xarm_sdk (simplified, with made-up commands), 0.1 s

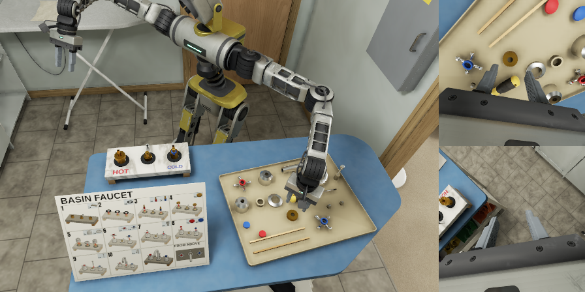R 498 -318 297, 46 12 -88, 24 -97 0, 52. L 303 645 99, 0 0 -100, 10 -99 0, 51. Base. Camera 922 748 1040, -52 -38 -76, -63 77 5
right.set_servo_cartesian([497.9, -318.2, 296.5, -179.7, -28.6, 13.9])
right.set_gripper_position(399)
left.set_servo_cartesian([303.2, 645.2, 99.2, 179.7, 0.1, 6.0])
left.set_gripper_position(395)
base.move(0.0, 0.0, 0.0)

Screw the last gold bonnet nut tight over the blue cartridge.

right.set_servo_cartesian([497.9, -318.6, 296.3, -179.8, -28.6, 13.9])
left.set_servo_cartesian([301.4, 649.8, 68.2, 180.0, 0.0, 7.0])
